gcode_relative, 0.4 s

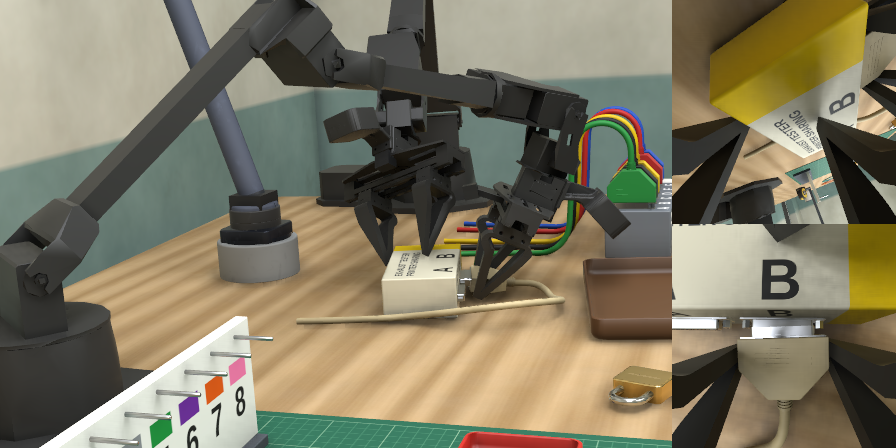R 302 -44 863, -40 -17 -90, -35 94 -2, 54. L 219 -58 900, 18 -56 -81, 92 -18 34, 51. Camera 642 -1091 1160, -43 88 -20, 90 42 -7

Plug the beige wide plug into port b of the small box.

T1 G91 G1 X-3.0 Y-1.8 Z-0.5 A0.5 B0.1 C-6.3 S49.6
T2 G91 G1 X0.0 Y0.0 Z0.0 A-0.1 B0.0 C0.1 S50.4
